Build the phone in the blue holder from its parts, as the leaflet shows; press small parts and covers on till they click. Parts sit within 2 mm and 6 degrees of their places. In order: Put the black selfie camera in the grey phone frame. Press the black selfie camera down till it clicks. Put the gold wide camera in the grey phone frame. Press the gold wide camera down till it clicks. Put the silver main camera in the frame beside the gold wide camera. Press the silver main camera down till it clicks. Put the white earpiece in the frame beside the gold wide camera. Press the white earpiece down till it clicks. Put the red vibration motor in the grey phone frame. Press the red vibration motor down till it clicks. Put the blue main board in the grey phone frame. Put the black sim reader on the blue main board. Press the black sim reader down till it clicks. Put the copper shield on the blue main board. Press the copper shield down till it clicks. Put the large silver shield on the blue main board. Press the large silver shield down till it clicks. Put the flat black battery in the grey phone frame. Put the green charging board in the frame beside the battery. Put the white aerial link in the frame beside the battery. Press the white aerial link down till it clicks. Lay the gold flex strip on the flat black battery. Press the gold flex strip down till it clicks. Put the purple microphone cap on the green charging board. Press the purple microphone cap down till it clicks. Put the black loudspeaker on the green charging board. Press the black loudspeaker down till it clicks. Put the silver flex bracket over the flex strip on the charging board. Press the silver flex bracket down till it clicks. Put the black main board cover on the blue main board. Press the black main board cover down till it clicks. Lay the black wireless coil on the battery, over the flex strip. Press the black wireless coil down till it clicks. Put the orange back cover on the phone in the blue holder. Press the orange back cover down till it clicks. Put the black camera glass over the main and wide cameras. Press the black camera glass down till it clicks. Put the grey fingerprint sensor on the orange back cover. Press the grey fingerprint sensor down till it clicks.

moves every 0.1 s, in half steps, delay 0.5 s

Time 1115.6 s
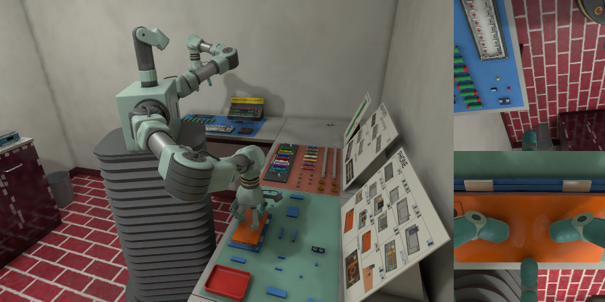C525 R511654438500600500423500436042t500471632i525514632m475514632e475575381 L452583664500600500505500400142t500582647i571459647m429459647e499541616

R498510500
R498520500
R498528500
R498526500
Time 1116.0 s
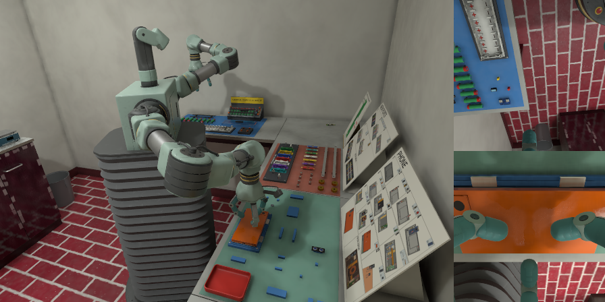C525 R511650438500600500423500436044t500470633i526515633m474515633e475572381 L452583664500600500505500400142t500582647i571459647m429459647e499541616

R500522500
R498516500
R498514500
R498514500
R498518498
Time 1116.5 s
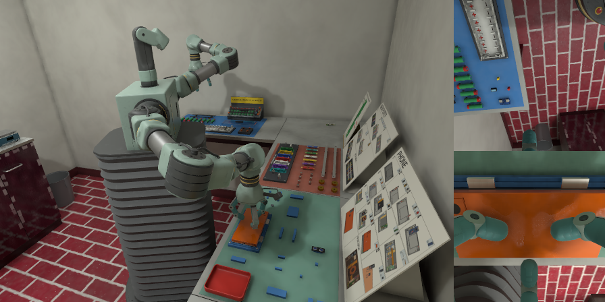C525 R511653438500600500423500436044t500470633i526515633m474515633e475573381 L452583664500600500505500400142t500582647i571459647m429459647e499541616

R498522498
R498524498t500500501
R498526498m500500502
R496526498t500500502i499499503
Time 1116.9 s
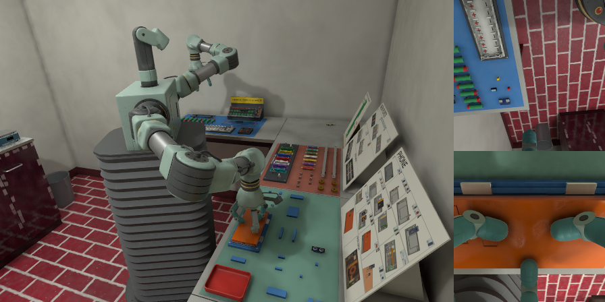C525 R511657438500600500423500436044t500470632i526515632m474515632e476575382 L452583664500600500505500400142t500582647i571459647m429459647e499541616

Rm500499503
Rt500499503m500499504
Ri499498504
Rt500499504m500498505
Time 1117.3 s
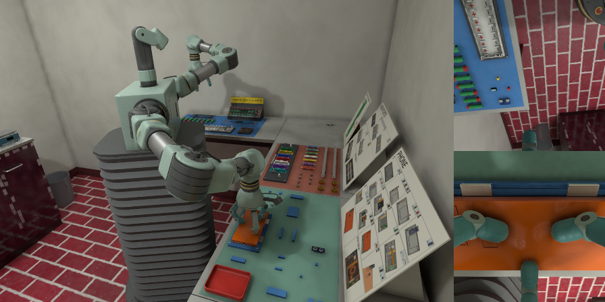C525 R512657438501600500423500436045t500470631i526516631m474516631e476576382 L451583664501600500505500400142t500582647i571459647m429459647e499541616

R496526496
R496526496t500498504i499498505m500498505
R496524496
R496514496m500498505
R496504496
R496496498i500498503m499498504
R498488498
R498480498
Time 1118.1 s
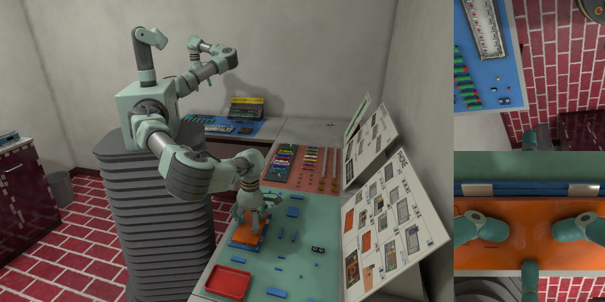C525 R512657438501600500423501436044t500471632i526516632m474516632e476576382 L451583664500600500505500400142t500582647i571459647m429459647e499541616

R496472498t500500499i500500499m499499501
R496468500t500501498i500501498m500501498
R496468500t500501498i500501498m501501497
R498478500i500501498m501501497
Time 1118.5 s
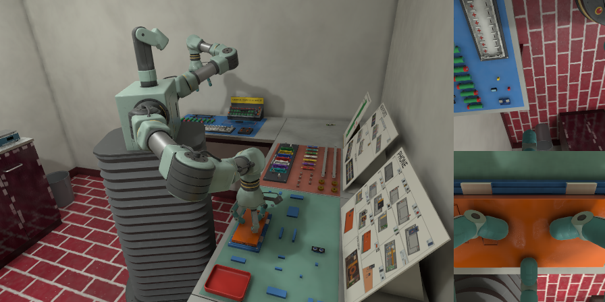C525 R512656438500600500423500436043t500470635i526514635m474514635e476575382 L452583664500600500505500400142t500582647i571459647m429459647e499541616

Rt500500499m500501498
hold
hold
hold
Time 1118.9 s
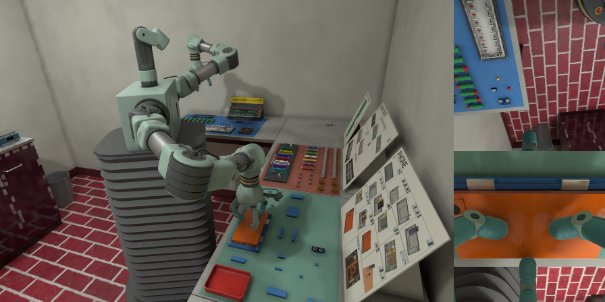C525 R511652438500600500423500436044t500470634i526514634m474514635e475574381 L452583664500600500505500400142t500582647i571459647m429459647e499541616

R512498493500508500500t500505500i496498500m504498500
R527498486500514500500t500503499i497499499m503498499
R552500472500522500500t500504500i498499500m503499500
R572502463500528500500t500502499i498499499m502499499
R593502451500532500500t500504498i495497497m505497497
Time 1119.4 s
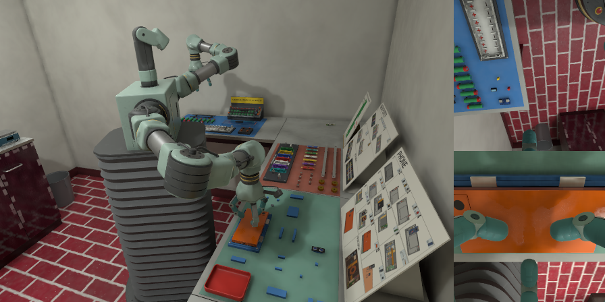C525 R511650438500600500423500436044t500470633i526515633m474515633e475573381 L452583664500600500505500400142t500582647i571459647m429459647e499541616

R604502445500534500500t500499500i499499500m501499500
R612502440500534498500t500502500i496498499m504498499e540498525
R612502438500534498500t500499502i502501502m498501502e548500533
R612502438500534498500e551502537
